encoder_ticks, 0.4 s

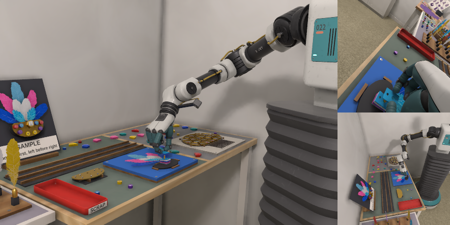R joints -26 70 113 84 -34 -26, 360 -372 53, 2 13 -99, 81 58 10, 8, tips 18 30 107, 18 62 109, 7 45 63, -10 43 56, -22 42 50. Torso joints 388. Base. Camera 773 643 391, -38 -91 -18, -92 38 4
1758,2839,3331,3007,1656,1748,8,18,30,107,18,62,109,7,45,63,-10,43,56,-22,42,50,388,0,0,2048

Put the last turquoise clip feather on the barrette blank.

1758,2839,3331,3009,1656,1746,0,17,35,104,19,54,105,7,45,62,-10,43,56,-21,41,51,388,0,1,2048
